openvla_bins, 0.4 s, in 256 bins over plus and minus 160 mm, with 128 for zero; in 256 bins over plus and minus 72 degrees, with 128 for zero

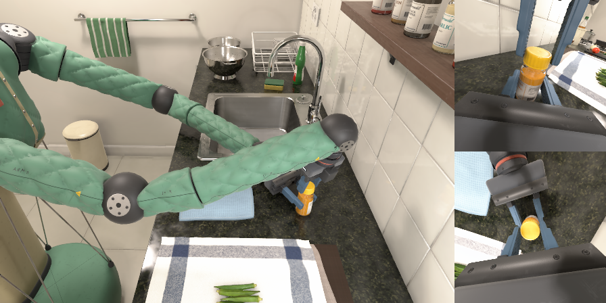R 222 93 867, -12 65 75, 87 -30 39, 38. L 224 140 899, 55 61 -56, -83 34 -45, 42. Camera 1603, -1 -81 -59

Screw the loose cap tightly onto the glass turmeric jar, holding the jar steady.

127 129 128 128 185 169 74 128 128 128 128 128 128 74
